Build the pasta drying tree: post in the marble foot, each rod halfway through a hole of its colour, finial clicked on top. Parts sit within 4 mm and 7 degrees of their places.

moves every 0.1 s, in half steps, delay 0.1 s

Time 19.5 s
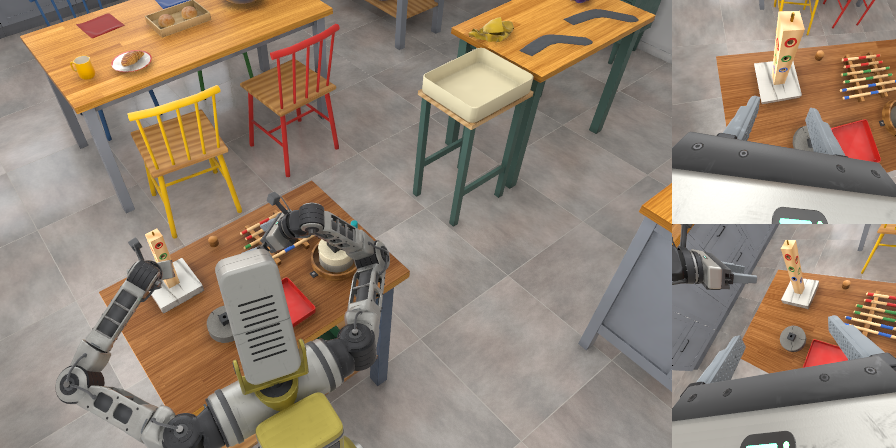C548 R438794506424562519533511594110e518818511 L368820503483574565597500526062e344811412

R503598502503498470500e519512495 L513486452494540499500
R503574502503498479500e514514496 L511490460494536499500
R503548499502498485500e503514499 L510494466496532500500
R503522499e500508500 L507498476496524500500
R500508500e500504500 L503500486497516501500
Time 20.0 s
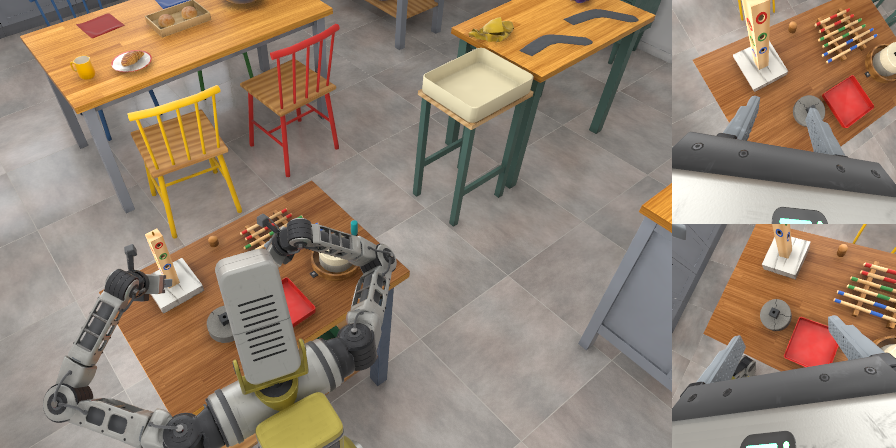C548 R439817506442579520532500595110e522822510 L371817490506578562599500490062e340812402

Re500500500 L501500494498508499500
hold
L500500500500500500500
L500500500
hold
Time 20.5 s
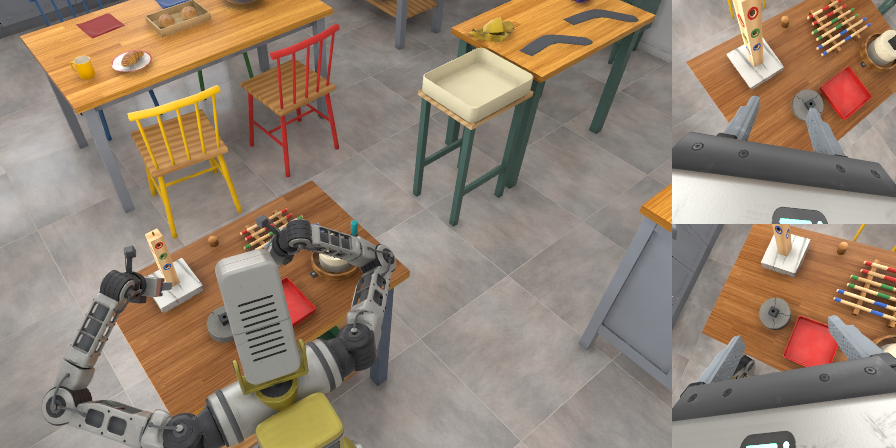C548 R439817506442579520532500595110e522822510 L372817489510579561599500484062e340812401

B499500497
B499500492
B500500486
B500500481
B500500475
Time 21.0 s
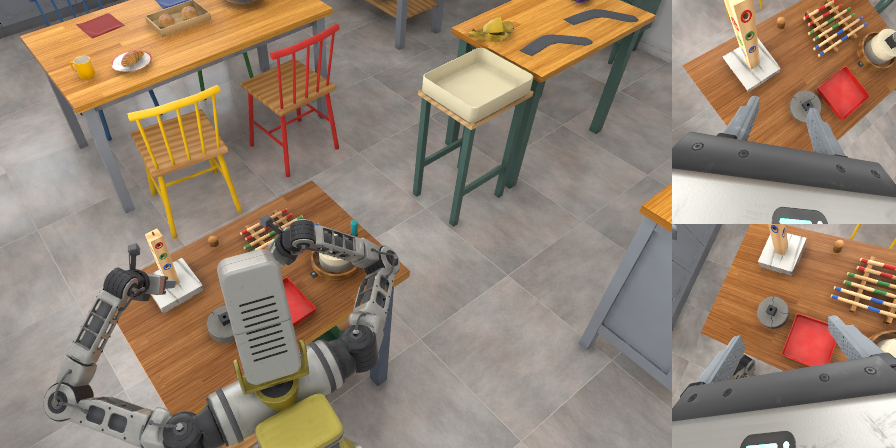C548 R441817506442579521534500594110e525822509 L374817491511579561598500482062e340812403

L502500501 B500500469
R502500501 B500500464
R502500501 B500500459
B500500453
B500500448
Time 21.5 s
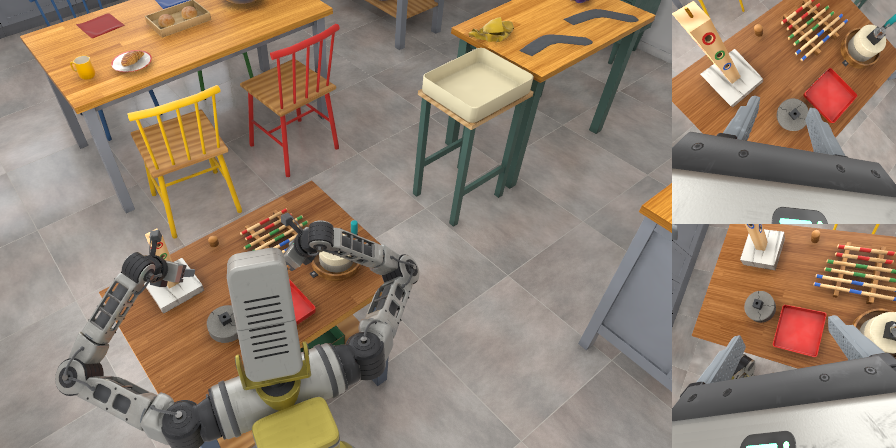C548 R457817509445579529546500589110e538822501 L387817503519579559595500469062e341812418

B500500444
B500500440
L502500501 B500500436
B500500432
B500500428
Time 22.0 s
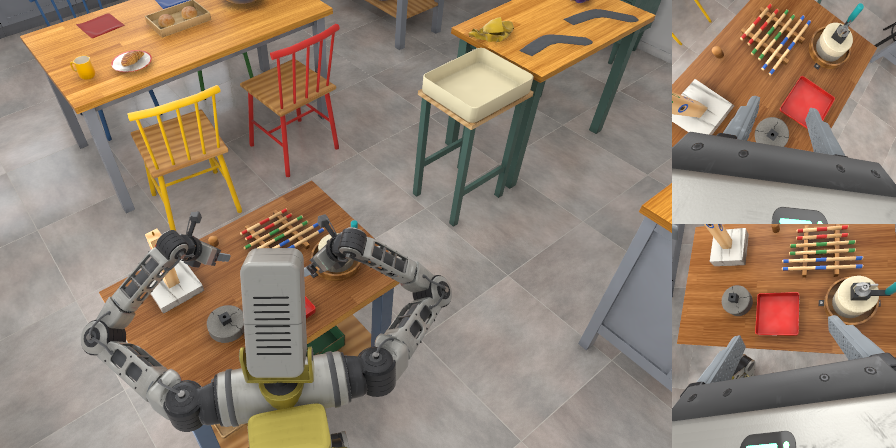C548 R481817508453579540565500576110e558822483 L412817517532579553586500449062e349812444

R503500499 B500500425
B500500422
B500500420
B500500418
L500500500500502500500 B500500416
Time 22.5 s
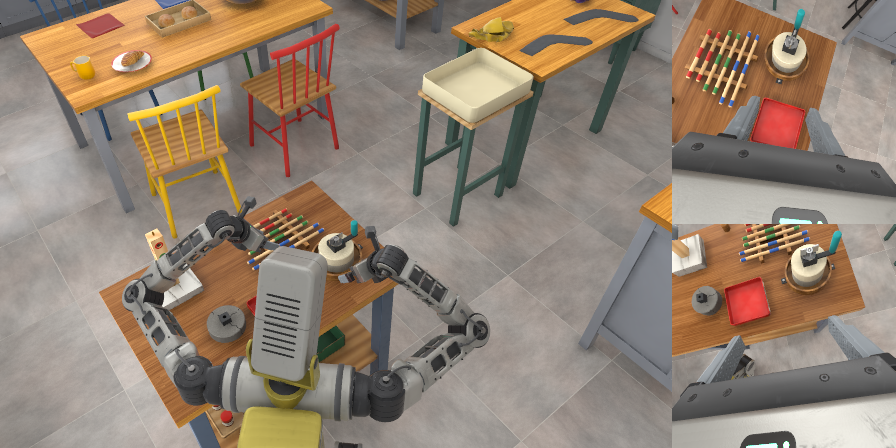C548 R512817499466579552584500555110e578822454 L448817527545579542568500427062e366812475

R500500500500502500500 B500500414
B500500413
B500500413
B500500412
B500500412
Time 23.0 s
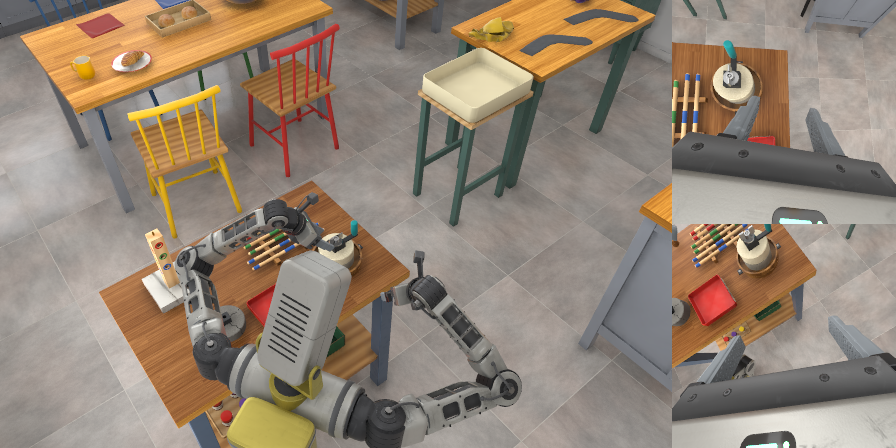C548 R541817479485579560597500525110e590822416 L490817526556579525540500408062e396812503

B500500413
B500500414
B500500415
B500500417
B500500419
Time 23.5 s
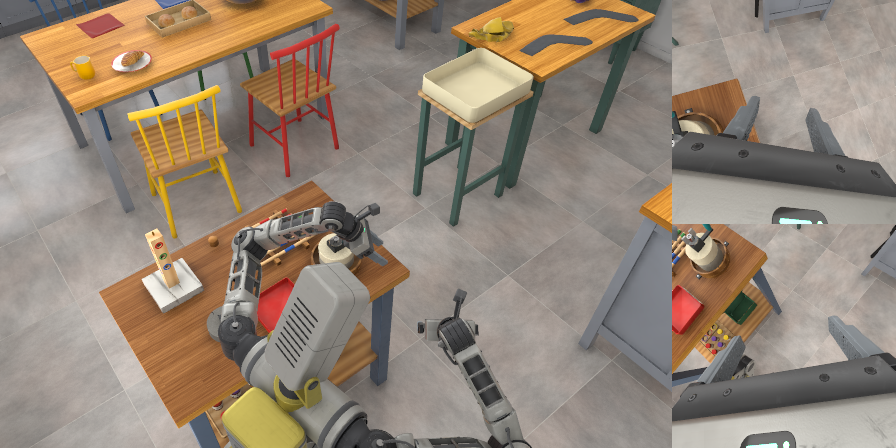C548 R563817451505579562600500493110e589822375 L530817512561579505509500400062e432812519

B500500421
B500500424
B500500427
B500500430
B500500434
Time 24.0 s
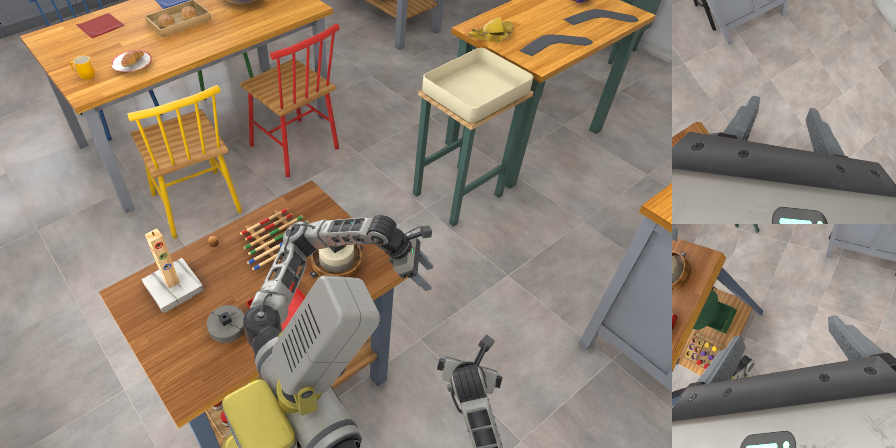C548 R574817421522579558594500465110e577822341 L559817489560579488481500402062e468812524

B500500438
R499500502 B500500442
B500500446
B500500451
L499498502 B500500457
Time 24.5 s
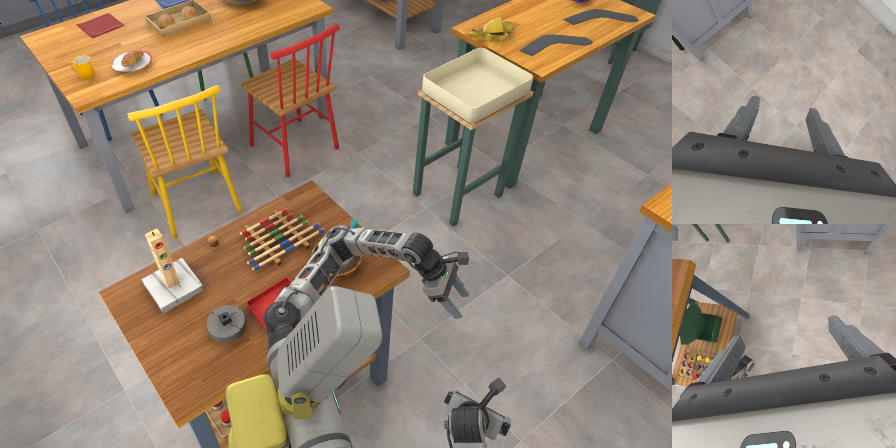C548 R576817399533579552585500447110e561822317 L575817468557579476462500408062e497812520

B500500462
L499500502500498500500 B500500467
B500500472
R502500501 B500500478
R501500503500498500500 L499500502 B500500484
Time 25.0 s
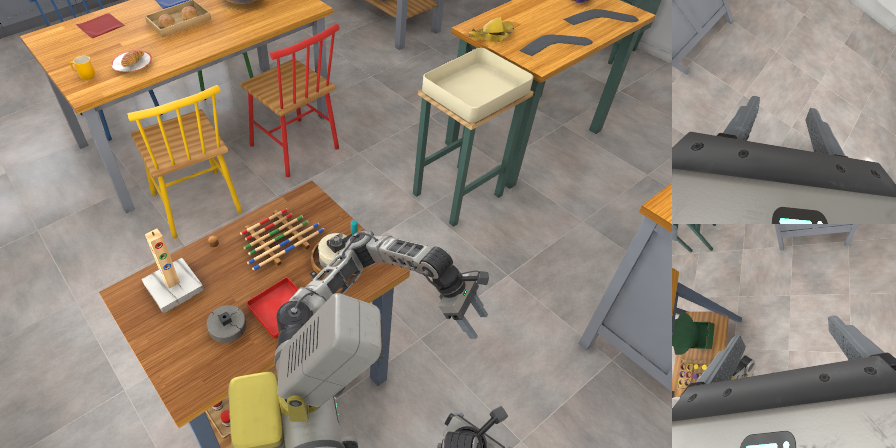C548 R575817383540579547576500435110e549822305 L584817452553579469449500414062e513812514

B500500489
L499500502
B501500500
B505500504
B509500506
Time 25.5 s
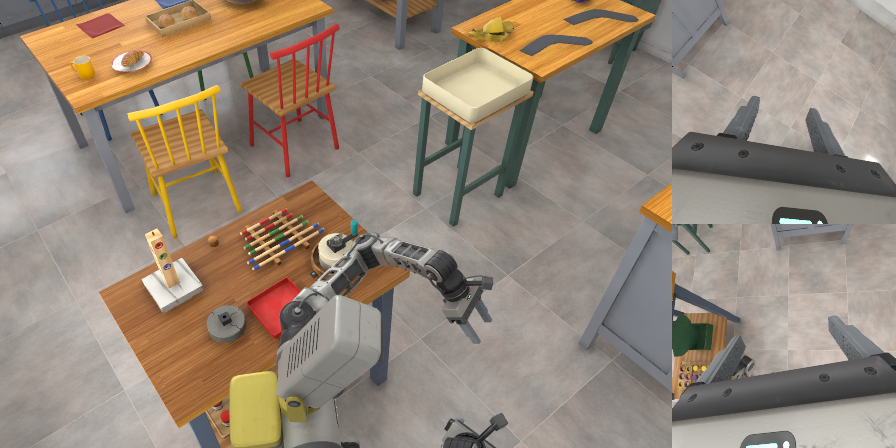C548 R575817381541579546575500434110e546822302 L585817449552579467447500415062e517812513

B513500509
B517501512
B521501515
B525500517
B529500520
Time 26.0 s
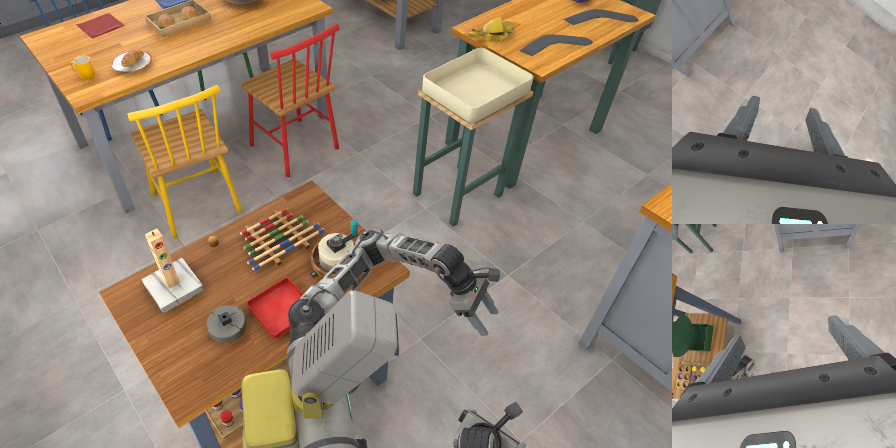C548 R584817387539579548578500437110e557822307 L592817456554579470451500413062e520812516

L500500500 B533501523
R501500503 B537501525
B540501528
B543501530
B547501533
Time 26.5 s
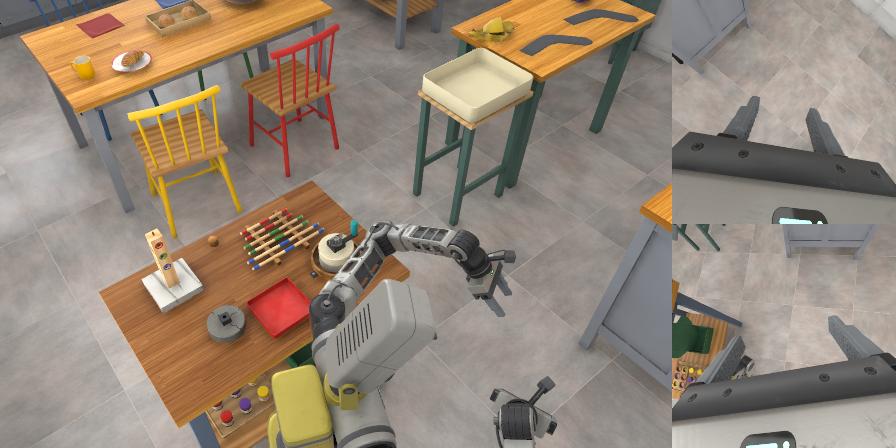C548 R604817401534579551583500445110e583822318 L605817471556579475459500409062e527812524

B550502535
R502502501 B553502537
B556502539
L499500502 B559502541
B561502543
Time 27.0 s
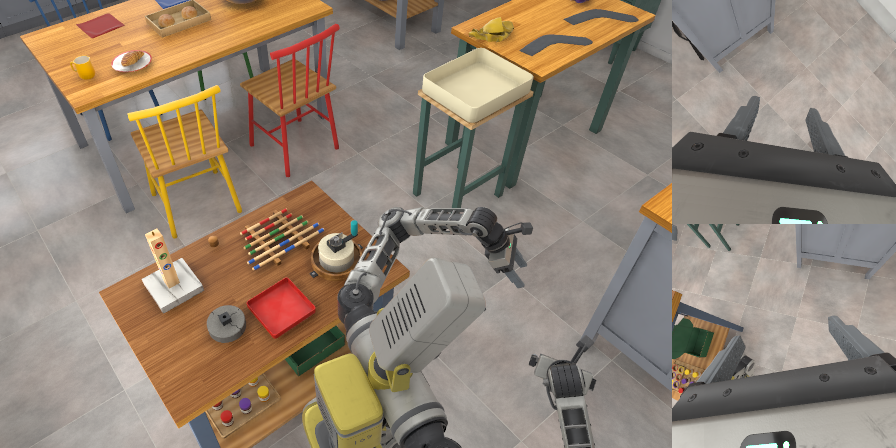C548 R629817426527579556590500456110e619822340 L621817495559579483472500404062e537812536

B563503544
B566503546
B568503547
B570503549
B572503550
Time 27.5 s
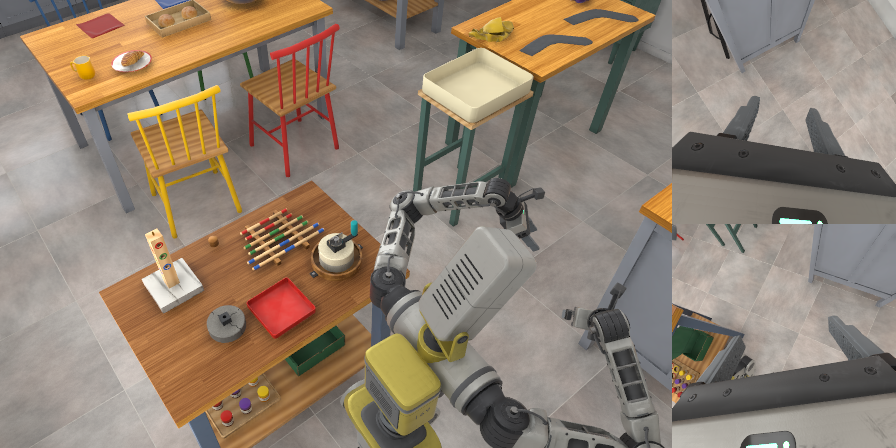C548 R656817461517579559596500472110e660822374 L636817528561579493489500401062e546812554

B573503551
B574504552
B575504553
B576504553
B577504554
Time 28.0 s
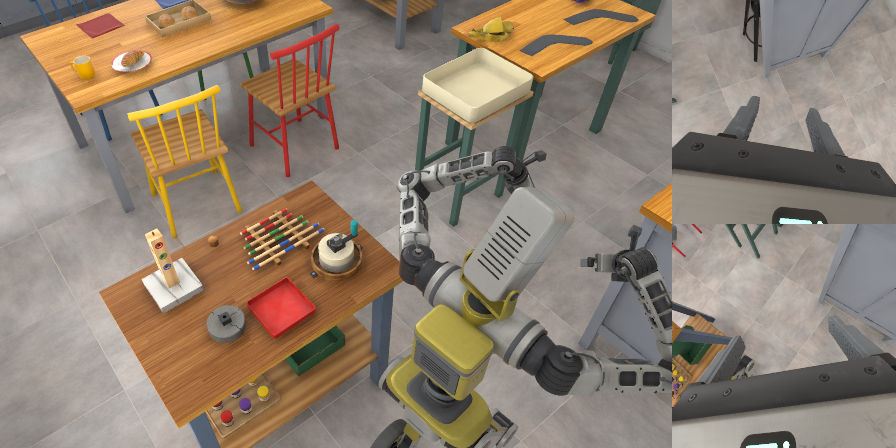C548 R679817506505579561600500491110e699822421 L646817568561579505508500400062e553812576

B577504554
B577504554
B577503554
B578503554
B577504554
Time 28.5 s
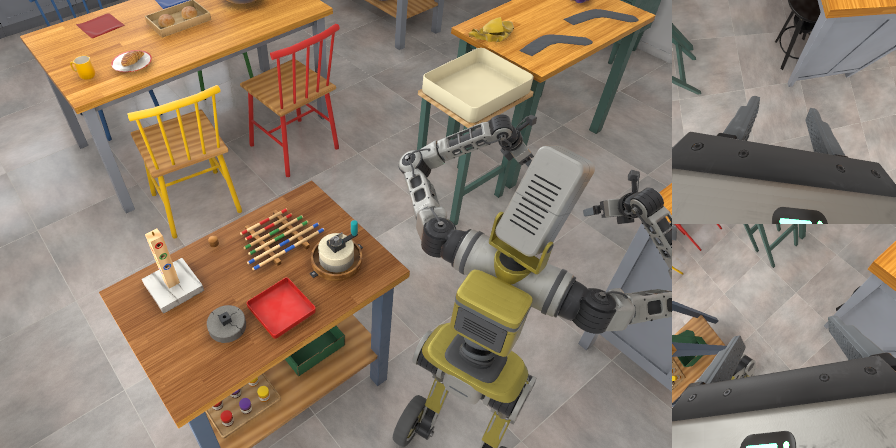C548 R693817557493579561599500511110e730822477 L649817610559579517528500404062e555812600

B576504553
B575504552
B574503552
B573503551
B571503550
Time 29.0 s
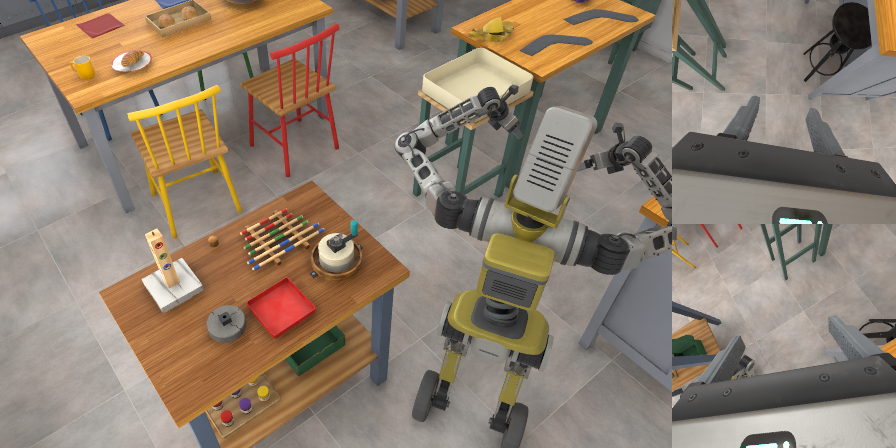C548 R697817608481579559595500531110e748822537 L643817652555579528546500411062e554812623

B570504549
B568503547
B566503546
B563502544
B560502543
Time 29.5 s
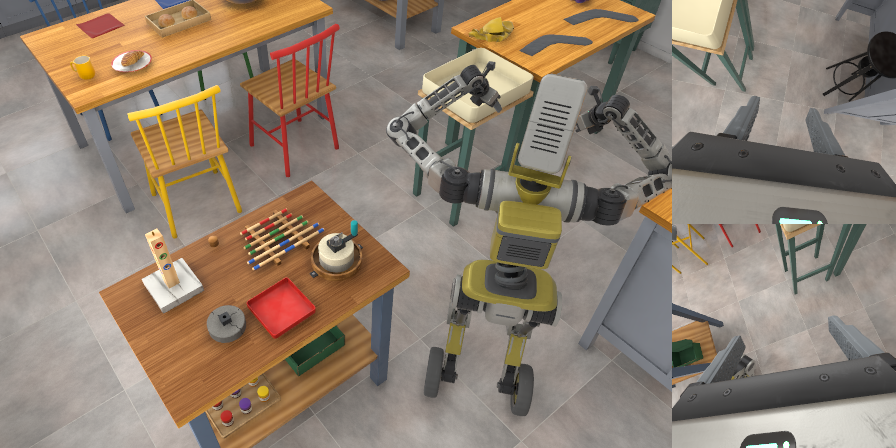C548 R692817654471579554588500547110e755822594 L631817688549579537561500421062e548812644

B558502541
B556502539
B553502536
B549502534
B546502532
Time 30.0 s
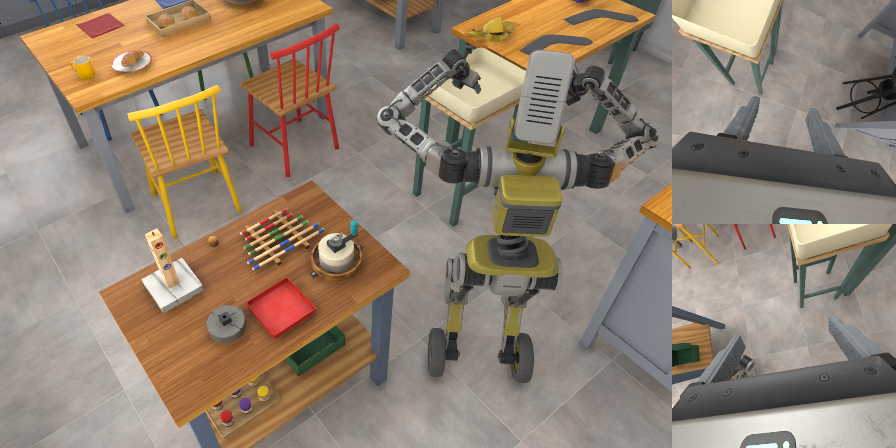C548 R681817691463579550581500559110e752822642 L616817715543579544572500430062e540812660

L500500500 B543501530
B539501528
B535501525
B532500522
B529500520
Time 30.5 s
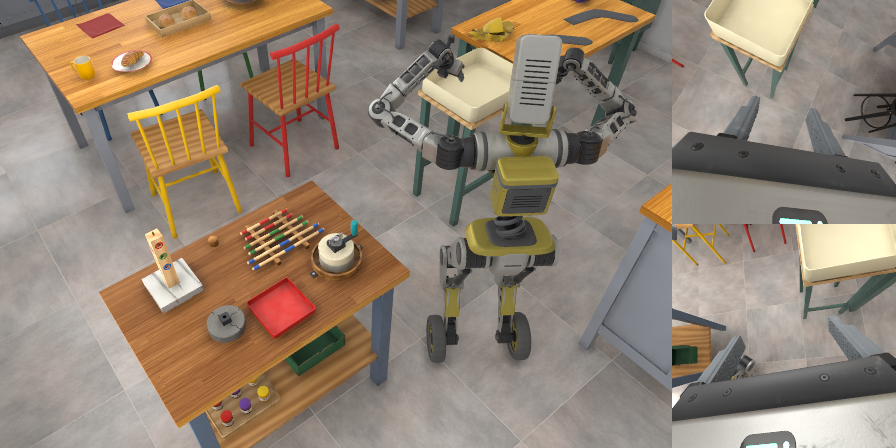C548 R670817716459579546574500567110e746822676 L603817733538579548579500438062e533812671

B525500517
R501500498 L501500498 B520501514
L501498498 B516500511
B512500509
B508500506
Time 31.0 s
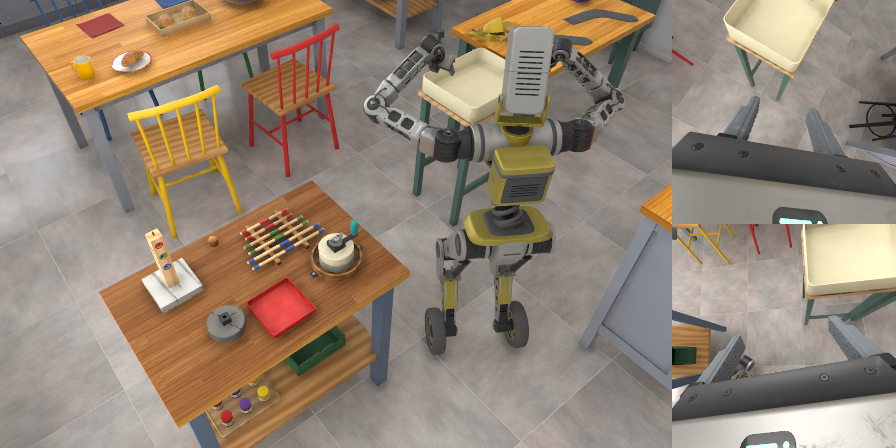C548 R664817728456579543570500571110e741822694 L596817742535579550582500443062e529812677

L500500500 B504500503
hold
hold
hold
hold
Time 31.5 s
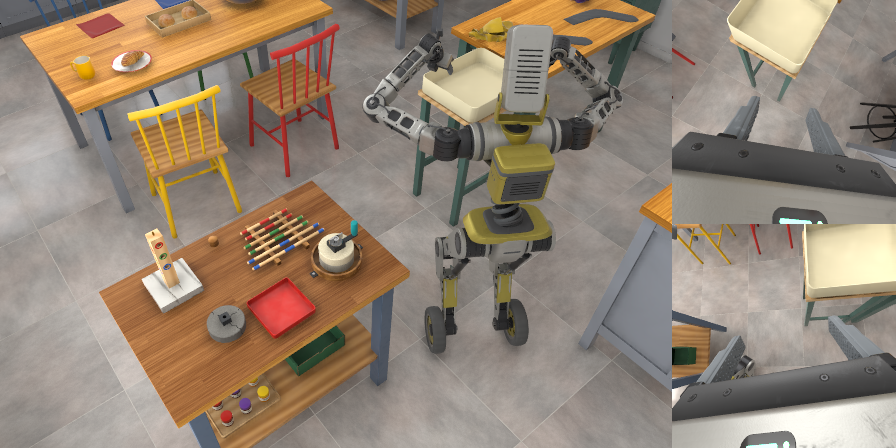C548 R663817730456579543570500572110e740822698 L595817744535579551582500443062e528812678

hold
B502500502
B505500505
B509500509
B513500512
B517500516
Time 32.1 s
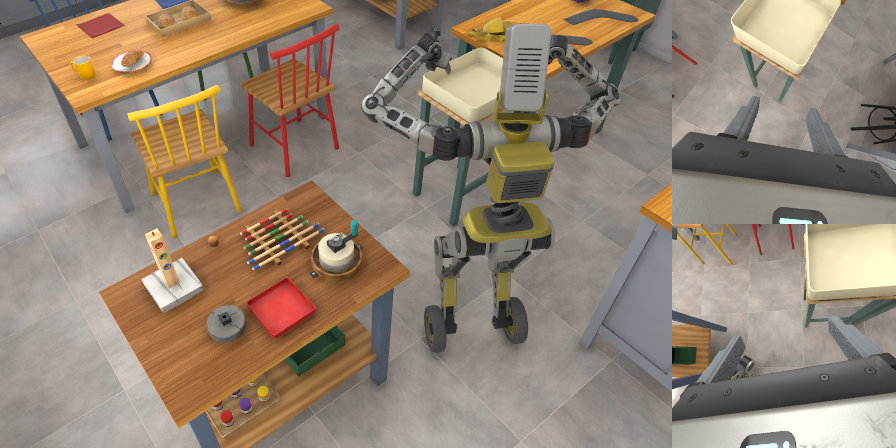C548 R661817733455579542568500573110e739822701 L593817745534579551583500445062e527812678

B521500519
B524501523
B527501526
R497500501 B530501530
L498500499 B534501533
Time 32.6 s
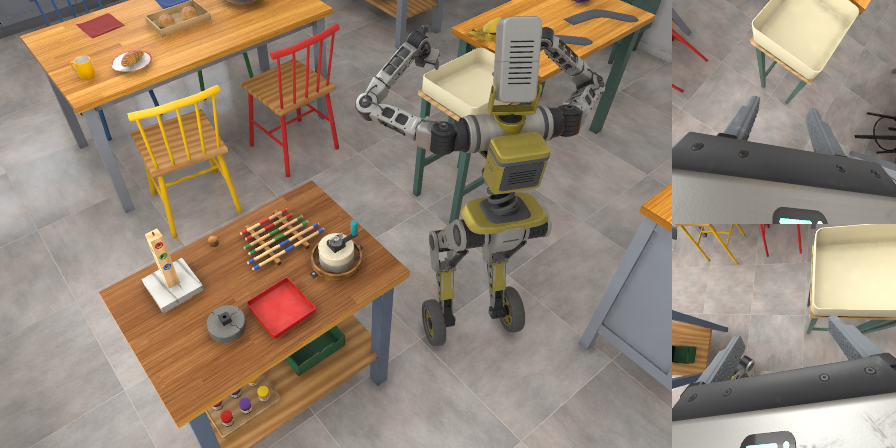C548 R650817746452579538562500578110e731822719 L581817753530579554588500452062e522812681

B537501536
B540501538
B543502541
B547502545
B550502548
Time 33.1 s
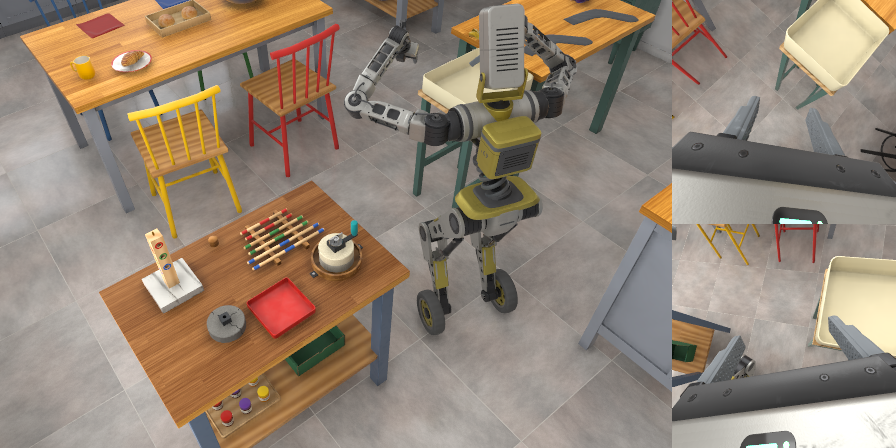C548 R629817767447579531550500586110e713822751 L559816764522579558594500465062e511812684

B552502550
B554503552
B557503555
B560503558
B562503560
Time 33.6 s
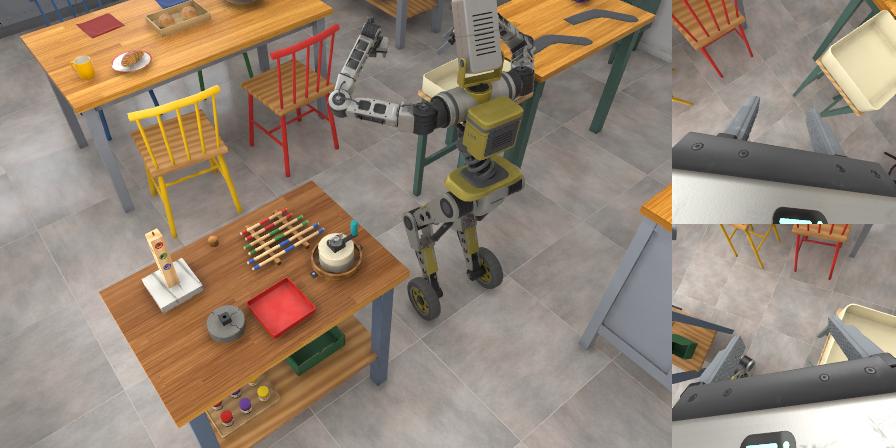C548 R595817791442579520533500595110e682822790 L527816774510579561599500483062e496812686

B564504562
R498500499 L498500499 B566504564
B568504566
B570504567
B572505569
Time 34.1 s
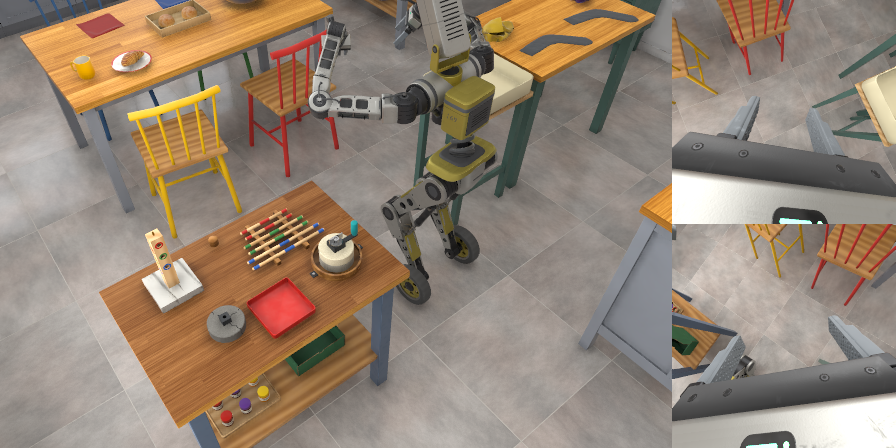C548 R549817810439579506510500600110e635822829 L487816777496579561600500507062e478812685

B573505570
B574505571
B575505572
B576505574
B576505574
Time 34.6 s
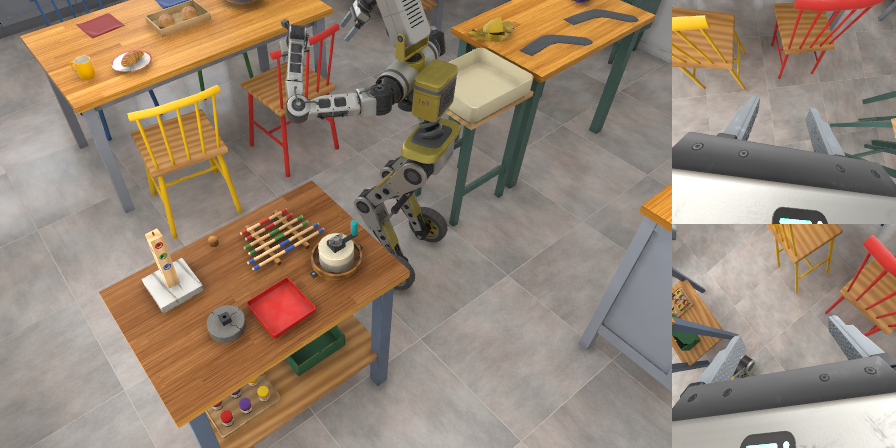C548 R494817817439579490483500599110e572822858 L443816770480579558594500533062e458812678

B577505575
B578506575
B578506575
B578505575
B577505575
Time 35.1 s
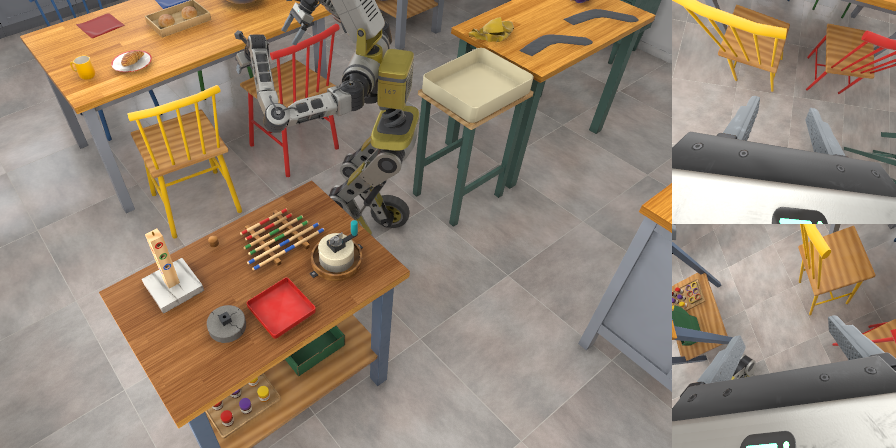C548 R441817811444579475459500591110e500822870 L403817753466579551583500555062e440812666

B577505575
B577506574
B577505574
B576505573
B574505572
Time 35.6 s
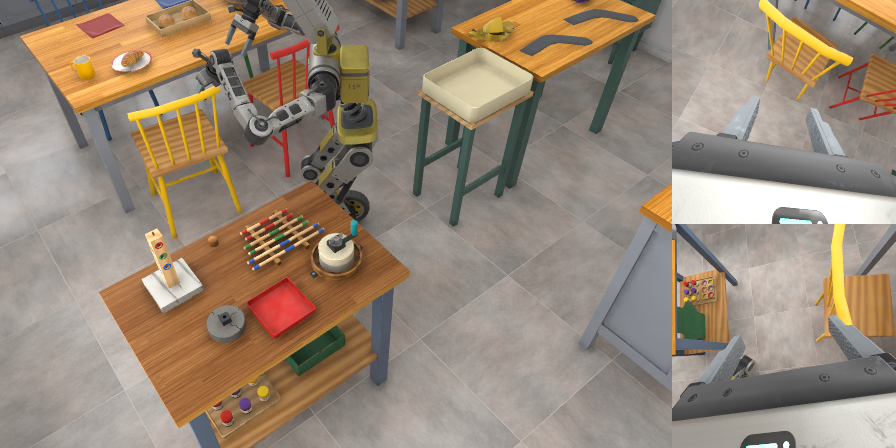C548 R382817786454579459433500575110e427822862 L364817719452579539563500578062e425812649

B573505571
B572505570
B571504568
B569504566
B567504565
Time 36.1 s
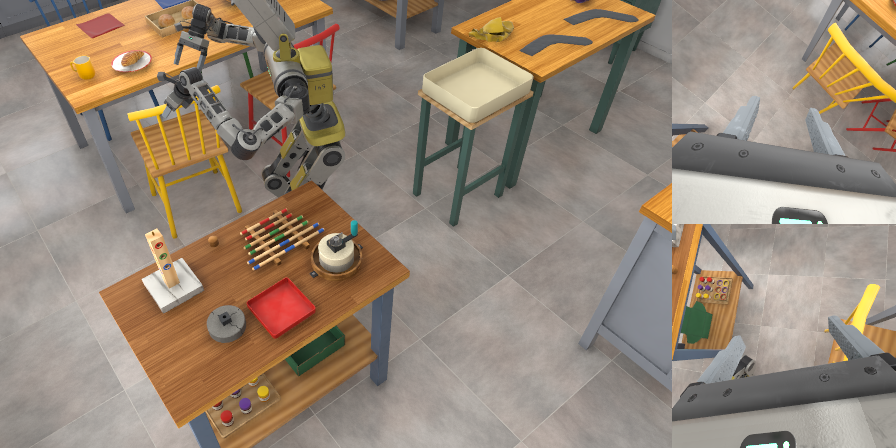C548 R339817751466579449417500555110e363822836 L339817682444579525540500591062e417812631

B565504563
B563503561
B561503559
B559503557
B556503554
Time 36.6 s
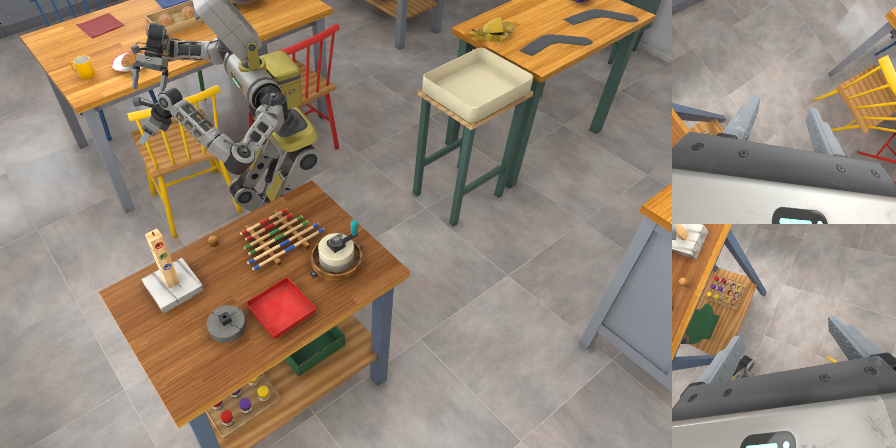C548 R311817713479579442406500535110e313822800 L326816645440579512519500598062e413812613

B553503551
B551502549
B548502546
B545502543
B542502540
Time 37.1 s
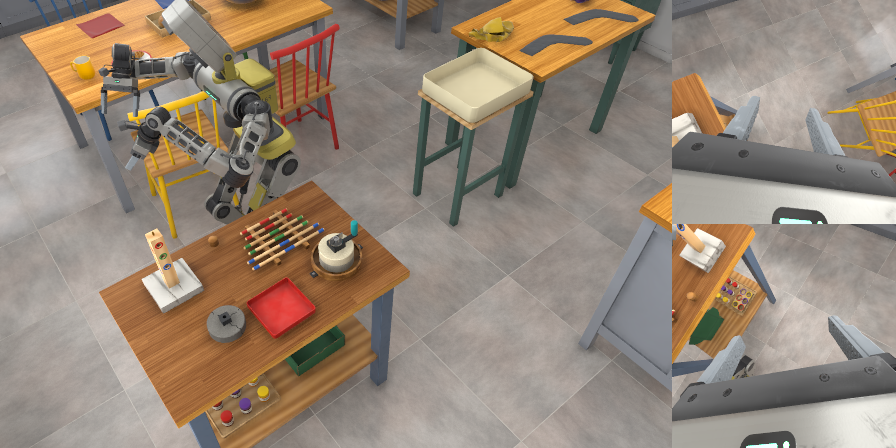C548 R295817681489579439402500518110e280822763 L322817617439579501502500600062e414812597

L500500500 B539501538
B535501535
B532501531
B529501528
R499500502 B526500524
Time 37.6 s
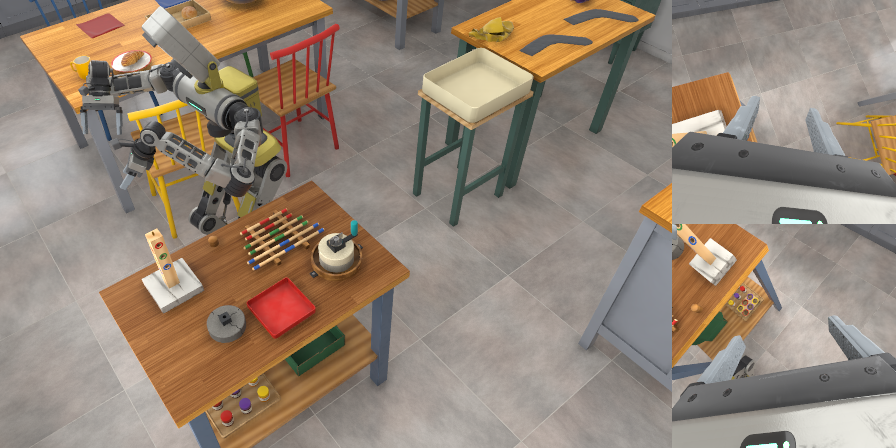C548 R287817653497579438400500505110e261822733 L322817593439579493488500599062e416812587

B522500521
B518500518
L499500502 B514500514
B511500511
B508500507
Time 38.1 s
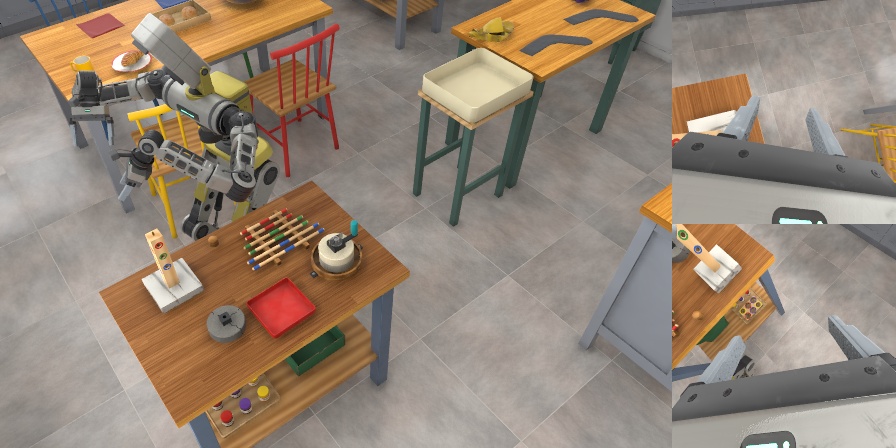C548 R284817637502579438400500497110e252822715 L324817580440579488481500598062e417812581

B504500504
B501500504
R501498503 B500500510
B500500520
R501500498 L501500498 B500500532
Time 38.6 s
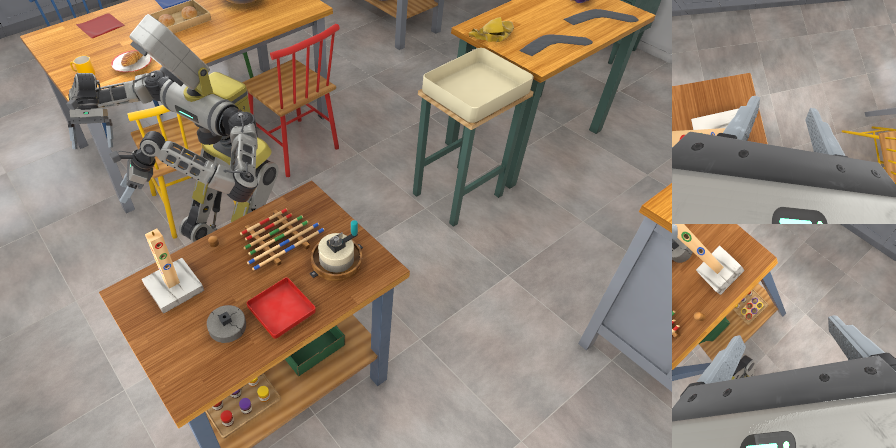C548 R285817634504579438400500494110e250822711 L326817578440579486478500597062e419812581

L503500499 B500500542
B500500551
L503500499 B500500559
R501500498 B500500566
B500500571
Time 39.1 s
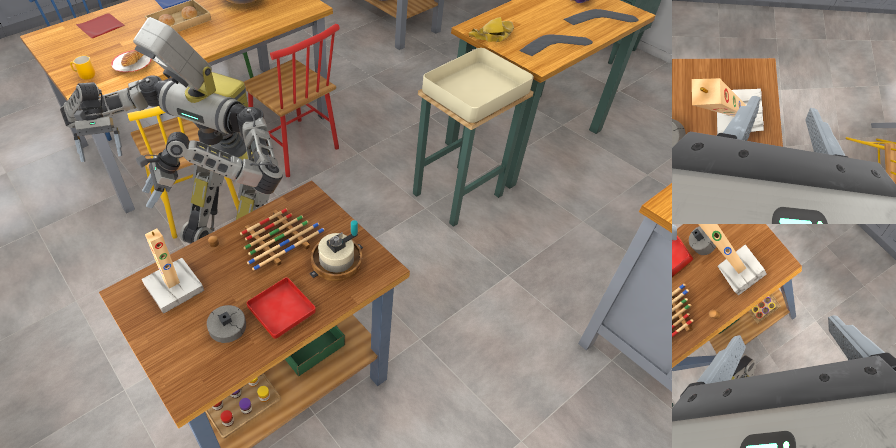C548 R298817619515579440403500476110e250822690 L349817571443579476460500592062e438812589

B500500576
B500500579
B500500581
B500500581
B500500581
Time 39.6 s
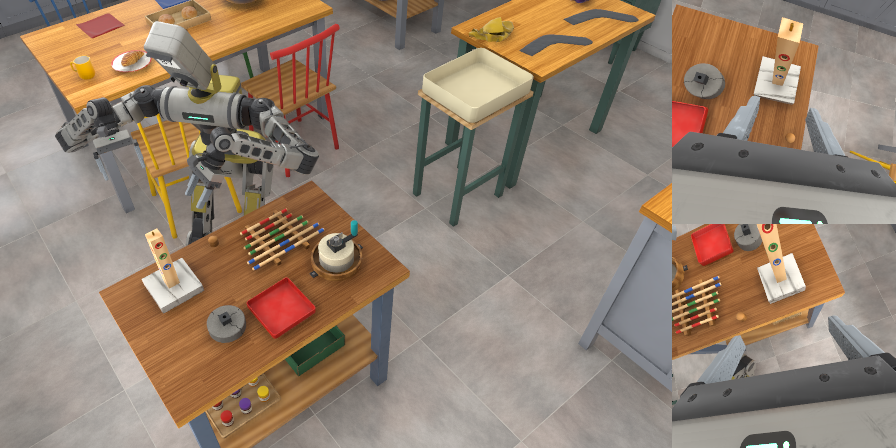C548 R324817600531579447414500450110e257822655 L387817569453579461436500577062e466812611

B500500578
B500500574
B500500568
B500500562
B500500554
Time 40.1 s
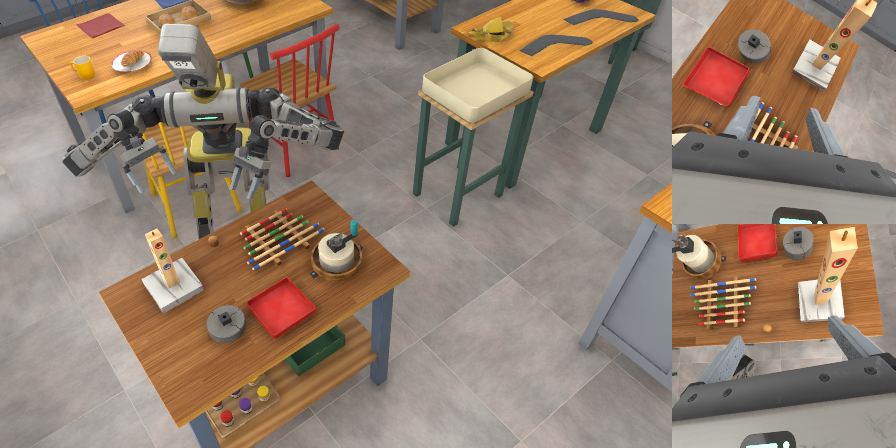C548 R353817590544579457431500428110e274822624 L421817577465579449417500556062e487812640

B500500545
L498500499 B500500536
R497500501 B500500526
L498500499 B500500516
R497500501
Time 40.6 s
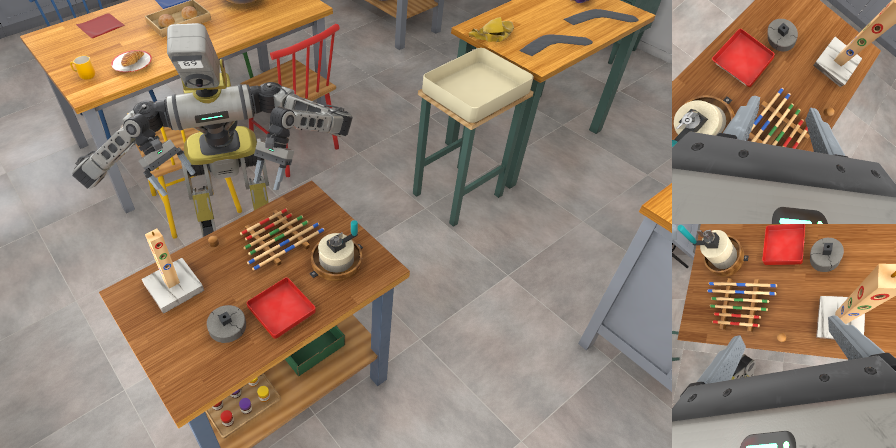C548 R369817588550579464441500419110e287822609 L438817584472579445410500544062e494812658

L498500499
hold
hold
hold
R515514495499494502460 L488490489499502502460
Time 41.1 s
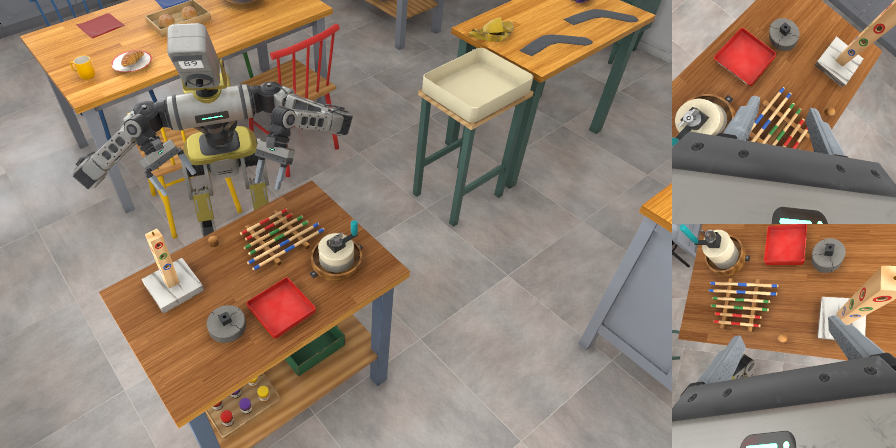C548 R369817588550579464442500419110e288822608 L438817584473579445410500544062e495812659

R535530488499488502460 L475478475497504501460
R556548479499482502460 L460464457495508502460
R568562474498476503460 L451454445494510503485
R579570471497472505460 L441448439494512503500
R582572469497470505487 L434446435493512505500
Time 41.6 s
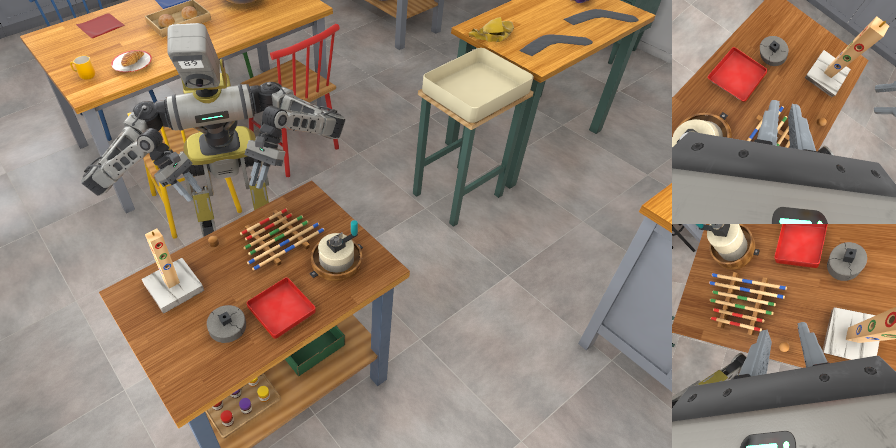C548 R381828583553580471455498411026e294827606 L429808574468576444413500549014e488809651

R584574470497470505500 L427450433492512507500
R582574469495468504500 L424458436490514506500
R582574469495466504500 L418468437491514504500
R581574470495464504500 L412476441490514506500
R575572473494462503500 L406490447492514507500
